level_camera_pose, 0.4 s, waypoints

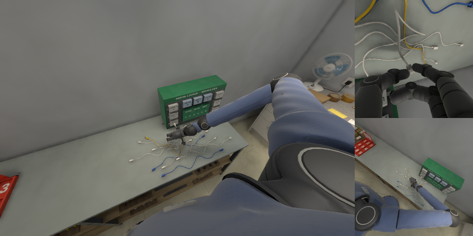R -70 816 543, -63 73 28, -72 -40 -57, 0, tips 0 -21 168, 15 4 174, -15 -25 119. Base. Head -24 47. Camera 926, 0 73 68, 100 0 0
R482704386437573528428460443000t500500500i500500500m500500500 B500500500 E500500

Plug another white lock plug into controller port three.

R521701399453573549412459477000t500511494i500487494
